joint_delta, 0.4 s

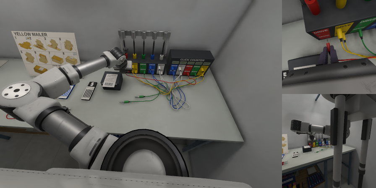R joints -72 99 98 110 105 56 135, 801 145 81, 51 -1 -86, 0 -100 2, 9. Torso joints 603. Base. Head 4 54. Camera 243 5 585, 59 4 -81, 6 -100 0

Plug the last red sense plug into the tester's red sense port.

R514471531485540483493491 T498 B500500500 E499500
